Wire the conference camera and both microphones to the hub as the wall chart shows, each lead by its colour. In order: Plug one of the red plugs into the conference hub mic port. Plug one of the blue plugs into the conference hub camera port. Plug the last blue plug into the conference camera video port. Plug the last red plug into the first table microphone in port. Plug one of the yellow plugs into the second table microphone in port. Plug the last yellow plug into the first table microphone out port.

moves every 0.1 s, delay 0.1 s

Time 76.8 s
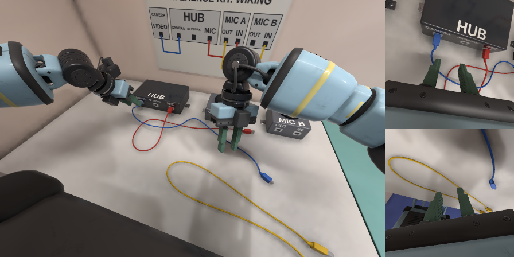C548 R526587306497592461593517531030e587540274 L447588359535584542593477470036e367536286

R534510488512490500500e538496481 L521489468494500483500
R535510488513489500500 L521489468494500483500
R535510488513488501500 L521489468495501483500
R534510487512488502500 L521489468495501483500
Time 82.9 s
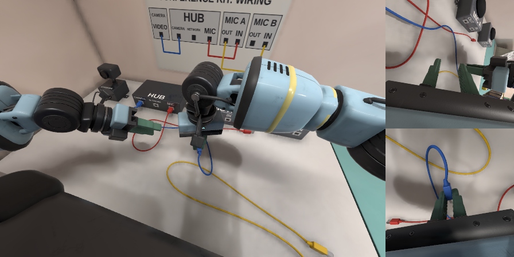C548 R503594315496600500400496495012e574541278 L473583322574561528567429477036e361542277

R485498508500508516500 L502501498
R485498509501508517500 L503501498
R484498509501507516500 L503502498
R484498509501507516500 L502502498
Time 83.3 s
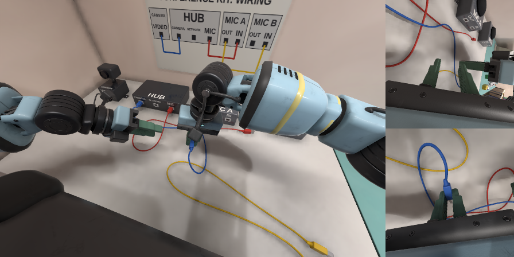C548 R497593319473596502404473507012e578547277 L474584321574561528567429477036e361542278

R485498509502508516500 L502502498
R485498509503508516500 L502501498
R485498509503508516500 L502501497
R485497510503508516500 L502502497
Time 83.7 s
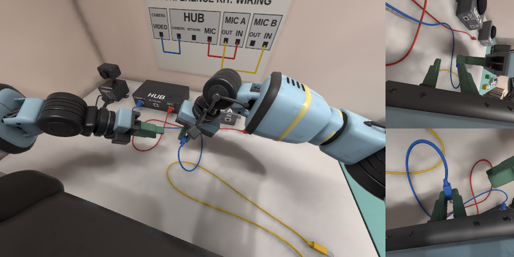C548 R490593323452587510415451516012e581554275 L475584320574561528567429477036e362542278

R486497509503507516500 L502502498
R488497508504506514500 L502502498
R490497507504506511500 L502501498
R494498504502504507500
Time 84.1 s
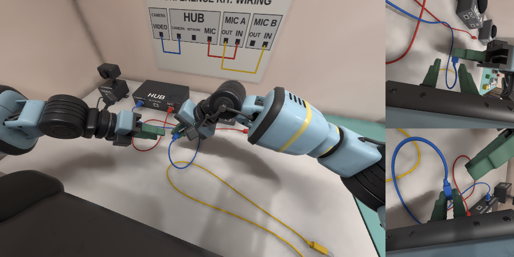C548 R484591327435574520429432521012e584562273 L476585319574561528567429477036e362542279

hold
hold
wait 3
R499500499
R499500498
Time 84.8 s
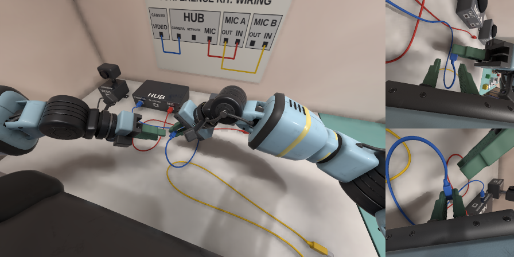C548 R483591327433571522433429522012e584563273 L476585319574561528567429477036e362542279

hold
hold
L511505502e509494515
L521510503500499501500e517493527
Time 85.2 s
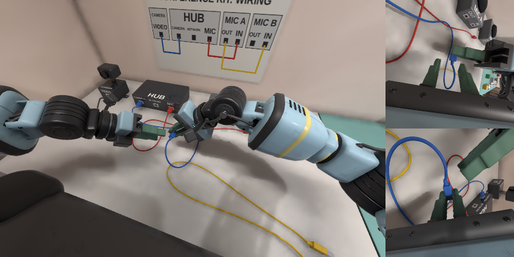C548 R483591327433571522433429522012e584562273 L476586319574561528567429477036e364541281

Re501497501 L522512504e519496527
L516511504e515498520
L508506503e508500510
hold
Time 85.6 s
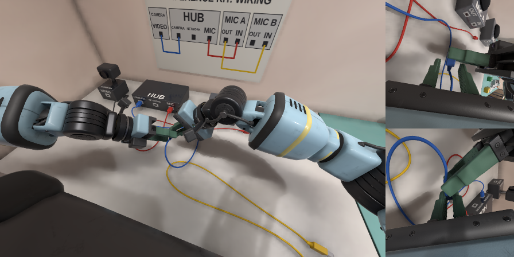C548 R483591327433571523433429522012e584561273 L484590320574562528567429478036e370539290

L500500500
hold
L500500500500500500464
hold
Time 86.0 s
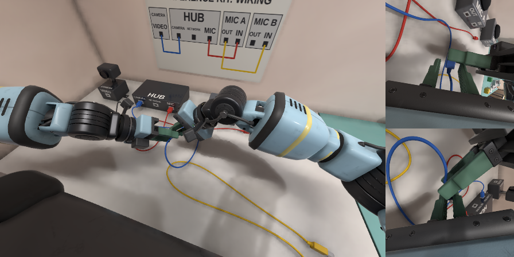C548 R483591327433571522433429522012e584561273 L485590320574561528567429478030e370539290

L500500500
hold
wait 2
R500500500500500500518
hold
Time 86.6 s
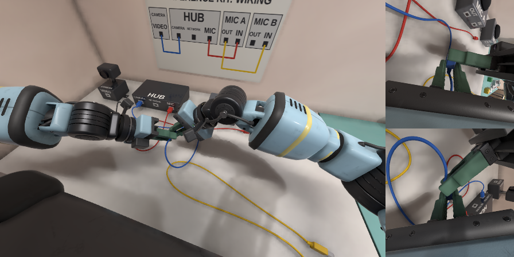C548 R483591327433571522433429522012e584561273 L485590320574561528567429478016e370539290

hold
hold
R505495499
R514486496
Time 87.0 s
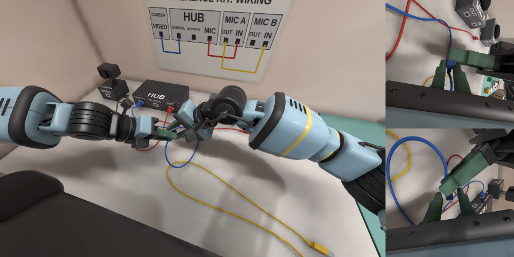C548 R483591327433571522433429522030e585561272 L485590320574561528567429478016e370539290

R521480494500498499500 L493500504501500501500
R524480493499496498500 L480501512502500504500
R524485495499492496500 L468503520502500508500
R522494498499486494500 L460503526502500510500
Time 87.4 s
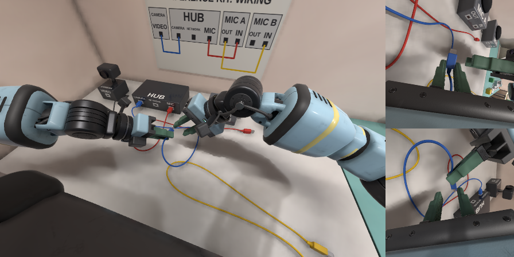C548 R492583324434572519430431520030e592557270 L479590324571564530570433477016e366539286

R521500500499483493500 L457504528503500510500
R520502501499482492500 L455504528503500510500
R520501501499482492500 L455503528503500511500
R520501501500483492500 L456503528503500511500
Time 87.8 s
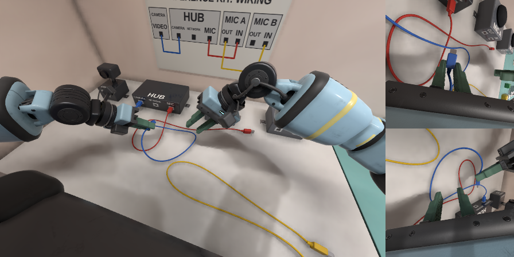C548 R502582324439580502420439501030e590554272 L460592337561572533580445474016e361541278

R521501501501483492500 L456503528503500511500
R521502501501483492500 L455503528503500511500
R522502502502482492500 L455503529504500511500
R522501502503482492500 L455503529504500510500
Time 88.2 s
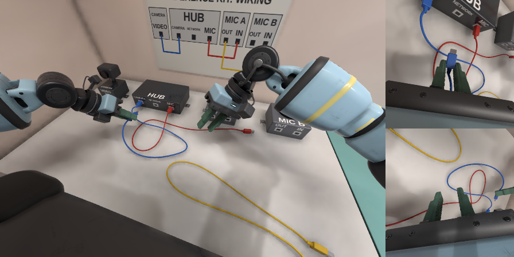C548 R511583324451586488416449479030e588550273 L441593349548580537587460471016e360542274

R521501502503483493500 L455503528503499510500
R522502502503483493500 L455502528503499511500
R522502503503483493500 L456502528503500511500e502495505
R522501503504483493500 L456502529503500511500e503494506
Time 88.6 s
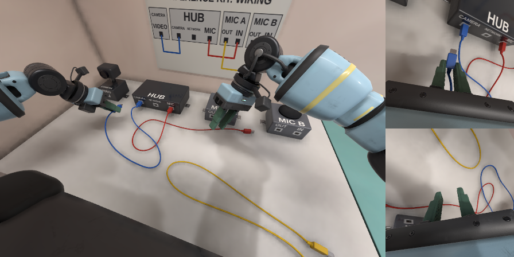C548 R521584325464591480421459455030e585546274 L421595362535584541592476470016e360541275

R521500503505482493500e499494501 L457506529504499511500e505495509
R522502503505482494500e501495500 L460513529504499511500
R520501503505484494500 L465515529504499510500
R518499504505487495500 L474520525503500509500
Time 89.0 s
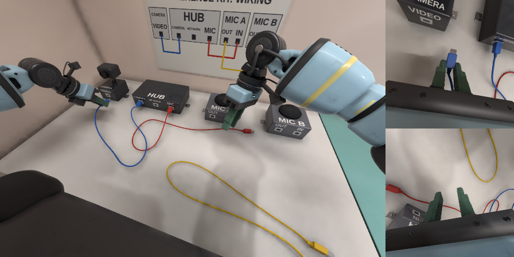C548 R530584326479595479432470433030e586543275 L403598375522586546595492470016e363539280

R512501502503490497500 L484518517502500506500
L493509507501499503500
R501500500
L500500499500500500500
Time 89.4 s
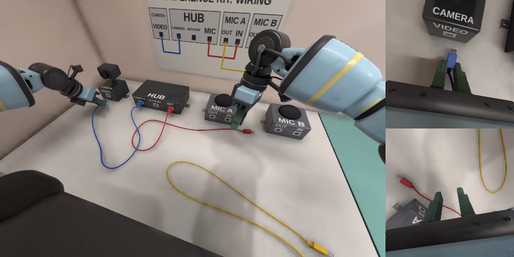C548 R534584327485597481440475424030e586542274 L397604381515587548595500470016e365539283

hold
hold
hold
R505503501502496499500 L498500504
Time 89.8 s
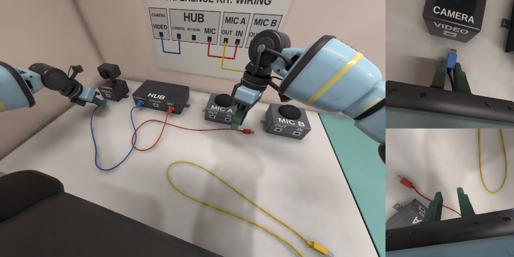C548 R534584327485597481440475424030e586542274 L397604381515587548595500470016e365539283

R510506502503492498500 L496500507
R514508503504489497500 L496500508
R515509503505487497500 L496499508
R516510503506486497500 L498499508
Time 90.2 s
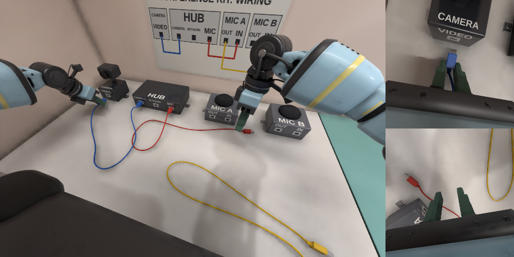C548 R540587328491598485451482414030e589543273 L395604384515587547595500470016e367539286

R516510504506486497500 L501500507
R516509504505486498500 L502500507
R515509504505486498500 L503500508
R516509504506487498500 L503499509
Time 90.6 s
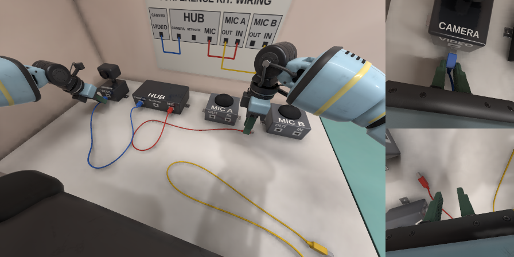C548 R547591330497600492471491405030e593544271 L396604388515587547595500470016e369538289

R515509504506487499500 L503499510
R514508504506488499500 L503500511
R510507504505491499500 L504500512
R506504503502495500500 L504500511
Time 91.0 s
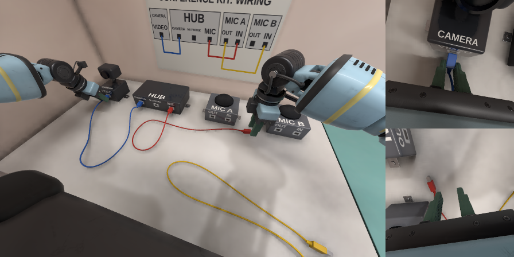C548 R553595331500600500487500401030e598545269 L397604391515587547595500470016e372538293

R502502501500498500500
hold
hold
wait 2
R501501503
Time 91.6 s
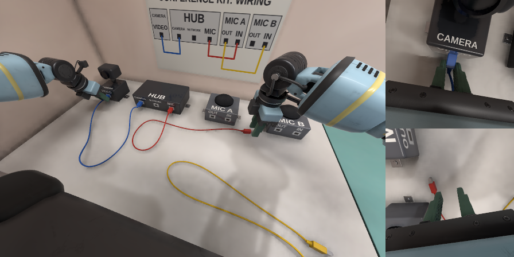C548 R553595331500600500489500401030e598545269 L397604391514588546595500470016e372538293

R501502504 L503500508
hold
L503500508503501499500
hold
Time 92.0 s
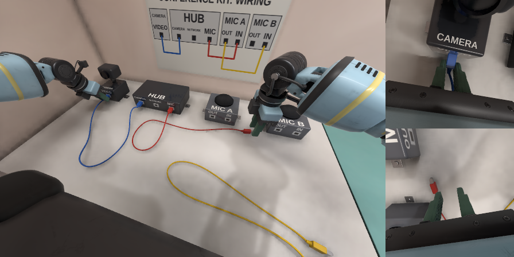C548 R554595332500600500489500401030e598545269 L397604391515588546595500470016e372538293

hold
L501500504
L500500500
L500500499
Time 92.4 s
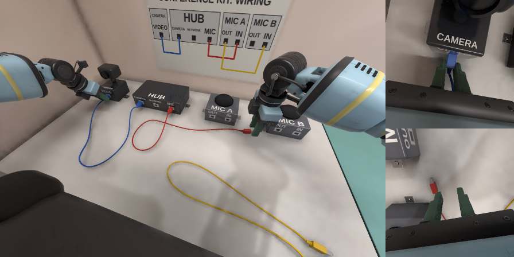C548 R553595332500600500489500401030e598545269 L397604391515587547595500470016e371538291

L501500499
L501500499500500500500
hold
hold
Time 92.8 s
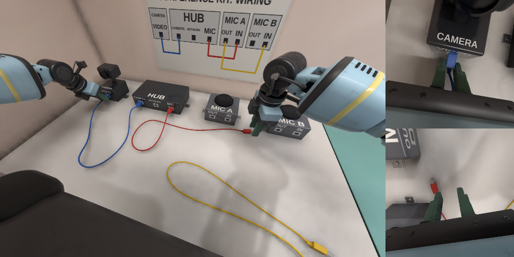C548 R553595332500600500489500401030e598545268 L397604390515586548595500470016e371538291

R505509510 L501500500500501500515
R510519520 L501501501
R511525523
R510526521 L500498500
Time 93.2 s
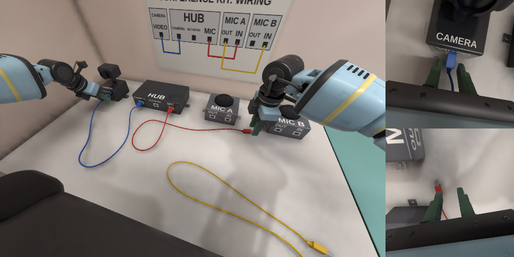C548 R556601337500600500489500401030e594548271 L397604391515586548595500469031e371538291

R506524512 L498488494
R502519504 L497479489
R500510500 L496474487
R500503500 L496476488
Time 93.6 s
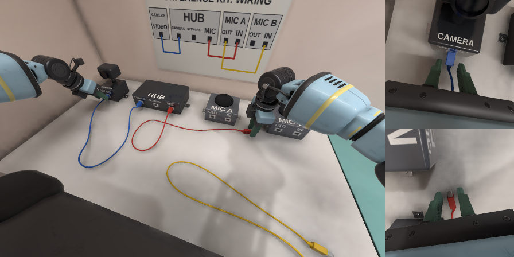C548 R558610342500600500489500401030e591552272 L396598388515586548595500469031e367537287

L498485494
hold
L501500500
R500501500500499500470
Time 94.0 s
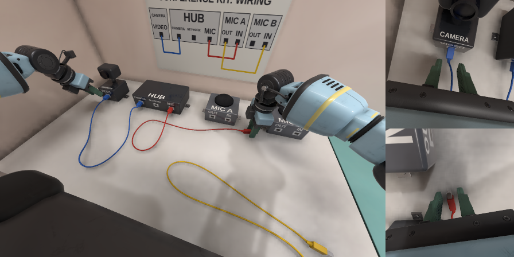C548 R558610342500600500489500401030e591552272 L395593385515586548595500470031e366537285

hold
hold
hold
R500499500 L502500499500500499505
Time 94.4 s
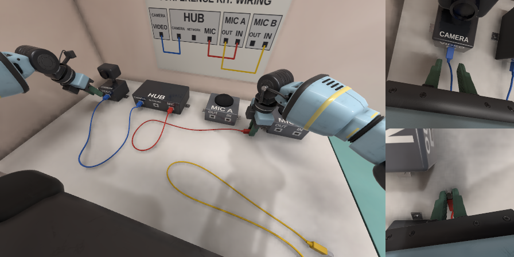C548 R558610342500600500490500400012e591552272 L395593385515586548595500469031e366537285

R499491499 L514499493499500498500
R498481497501499500500 L528498485498500496500
R497479495503496500500 L538497479498500494500
R496484493505492500500 L544497475498500493500
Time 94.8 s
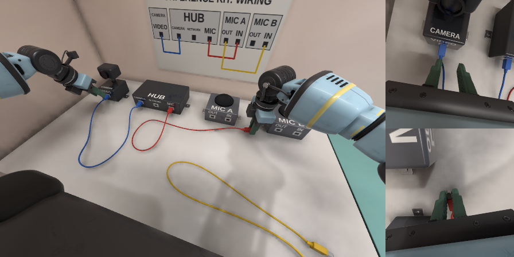C548 R558605341500600501492501400012e593549270 L404592381519586547595495470036e365538283

R495489493507488500500 L547497474498500492500
R494494494508485501500 L547496474497500492500
R494496494508485501500 L547497474497500492500
R494497493509485501500 L548497474497501492500
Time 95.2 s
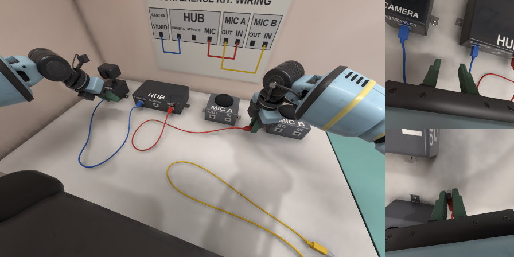C548 R555601338498599512511512401012e600548267 L424590369529585544594483470036e364539282

R493496493509484502500 L547497474497501492500
R493496493508484503500e510502494 L547496475498500492500e505490507
R493496493508485503500e516502487 L547496475498500492500
R494496493509485504500e516502487 L547495475498501492500
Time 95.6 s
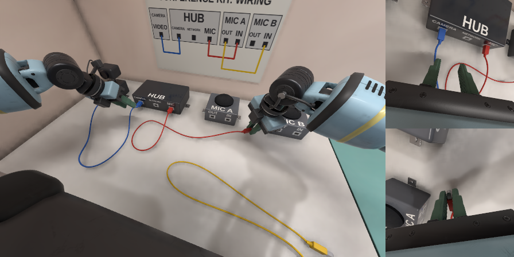C548 R552599335492597524533525409012e607549261 L445589357539583540591471471036e366536284

R494495492508484505500 L547497474497501493500
R493494492508484505500 L547496474498500493500
R492496492507485505500 L547496474498500492500e514493516
R492496492507485505500 L547496474497500492500e516492518
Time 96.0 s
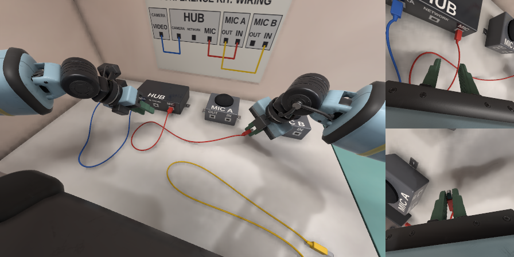C548 R549597332479592533551539423012e613551255 L465587345548579537587460471036e371533291

R492495492507485506500 L547496475497500492500e519493520
R492495492507485507500 L547496475498500492500e522493521
R492495492506484507500 L547496475498500492500e525494522
R493495492506484507500 L547496474498501492500e529498523
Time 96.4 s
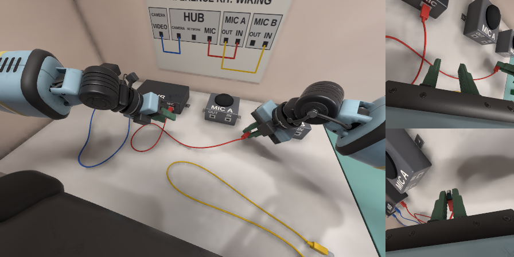C548 R546595328463586535563551441012e617554250 L486585334558574534582449473036e381530300

R493495491505485507500 L547495475498501492500e531500523
R492494490505485508500 L547496475498500492500e533502523
R492495490505484508500 L547496474498500492500
R493495490504485508500 L547495474498500492500
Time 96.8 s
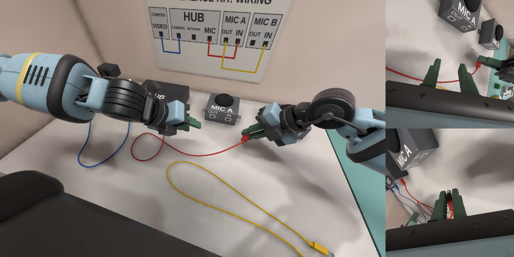C548 R542592324446578531568562462012e620558246 L506583322566568531575439475036e396530310

R493495491503487508500 L547496476497500492500
R494496493502489506500 L545499479498500493500e542511517
R497498496501493503500 L539505488499500495500e538511513
L530510497499500497500
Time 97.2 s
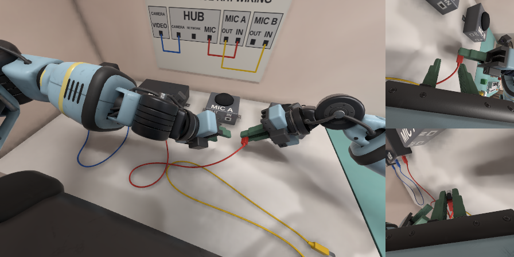C548 R540590321433571523567570477012e620561245 L526582312573562528568431477036e415536318

L516509500
hold
R500499500
hold
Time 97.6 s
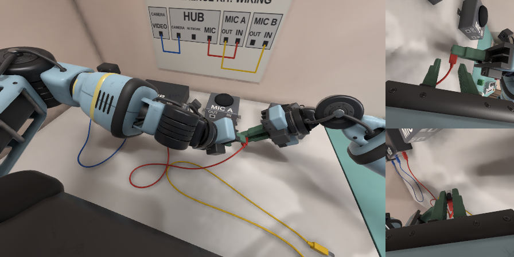C548 R540590320433571522567571478012e620561245 L532585312574561528567429478036e419538319

hold
hold
R499500499 L500500500
R499500498
hold
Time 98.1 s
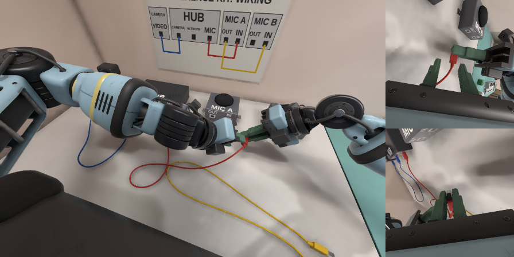C548 R539590320433571522567571478012e620561245 L532585312574561528567429478036e419538319

hold
hold
L510505500501501499500
L520509499501502499500
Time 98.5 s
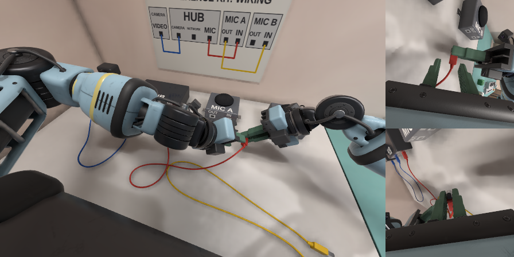C548 R540590320433571522567570478012e620561245 L534585312575560528566429477036e420539319

L521511501
L515510503500501500500
L507506503e509501500
L502502501
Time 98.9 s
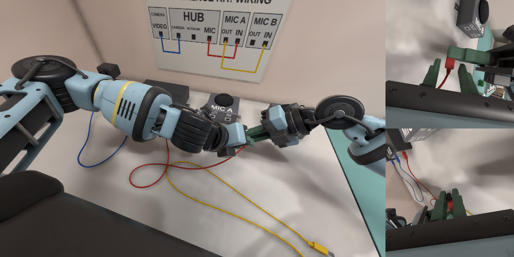C548 R540590320433571522567571478012e620561245 L541590312575560527566429476036e427542320

hold
hold
L500500500500500500464
R500499500
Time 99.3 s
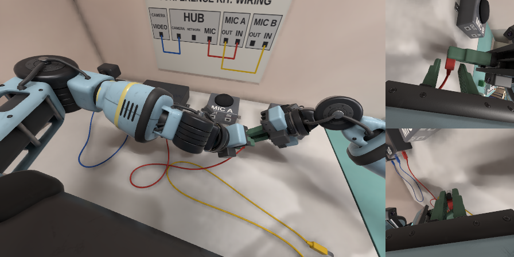C548 R540591320433571522567571478012e620562245 L541590312575560527566429476029e427542320

hold
hold
R500500500500500500518
hold
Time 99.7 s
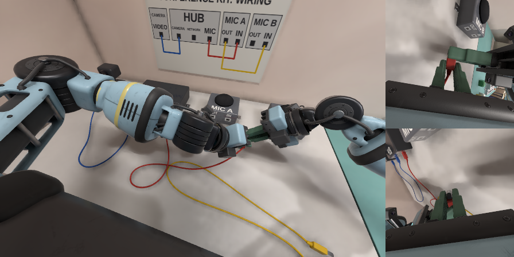C548 R540591320433571522567570478016e620561245 L541590312575560527566429476016e427542320

hold
hold
R501499500
R509491497
R517482494 L500501501501500501500
